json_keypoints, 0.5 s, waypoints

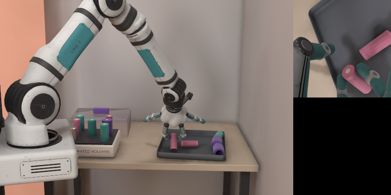R 577 372 73, 20 60 -77, -25 -73 -63, 47, tips 0 -31 147, 111 -36 131, 19 25 147, -19 25 147, -113 -36 129. Base. Camera 84 -1135 554, 24 95 -22, 97 -25 0
{"arm": {"points": [552.5, 300.3, 166.1, 585.6, 396.8, 94.5, 568.6, 347.7, 51.9], "thumb": [0.0, -31.4, 146.8], "index": [111.2, -36.2, 130.7], "middle": [18.9, 25.5, 147.0], "ring": [-18.9, 25.5, 147.1], "little": [-112.6, -36.5, 129.2]}, "base": [0.0, 0.0, 0.000]}

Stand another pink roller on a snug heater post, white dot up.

{"arm": {"points": [546.7, 281.3, 162.8, 581.5, 382.7, 99.8, 566.5, 338.3, 54.1], "thumb": [0.0, -31.6, 146.9], "index": [113.0, -37.1, 129.2], "middle": [17.0, 25.1, 146.7], "ring": [-17.4, 24.7, 146.6], "little": [-112.9, -36.6, 129.1]}, "base": [0.2, 0.4, 0.001]}
